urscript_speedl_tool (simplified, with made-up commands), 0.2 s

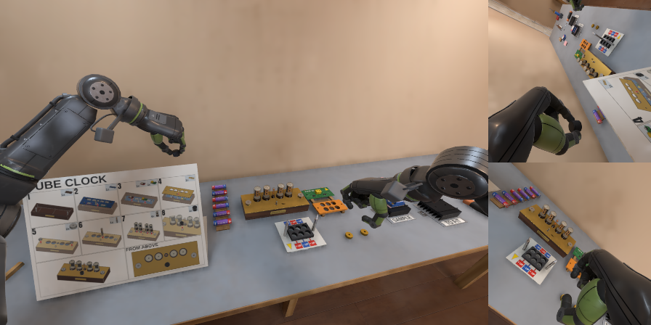R 289 351 316, 1 100 -1, -31 2 95, 17, tips 17 24 106, 17 70 108, 6 44 74, -10 41 66, -22 39 60. L -207 246 475, -6 91 41, -98 2 -18, 7, tips 16 -30 124, 16 -60 126, 7 -45 63, -10 -43 56, -22 -42 51. Base. Camera 1328, 0 52 85, 100 0 0

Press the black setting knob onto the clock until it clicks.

right: speedl(in_tool([-0.001, -0.003, 0.000, 0.00, 0.00, 0.00]), a=5)
right: rq_move(208)
right: set_thumb([0.000, 0.000, 0.000])
right: set_index([0.000, 0.000, 0.000])
right: set_middle([0.000, 0.000, 0.000])
right: set_ring([0.000, 0.000, 0.000])
right: set_little([0.000, 0.000, 0.000])
left: speedl(in_tool([0.002, -0.001, -0.003, -0.01, 0.00, 0.00]), a=5)
left: rq_move(255)
left: set_thumb([0.000, 0.000, 0.000])
left: set_index([0.000, 0.000, 0.000])
left: set_middle([0.000, 0.000, 0.000])
left: set_ring([0.000, 0.000, 0.000])
left: set_little([0.000, 0.000, 0.000])
set_base([0.107, -0.293, 0.00])
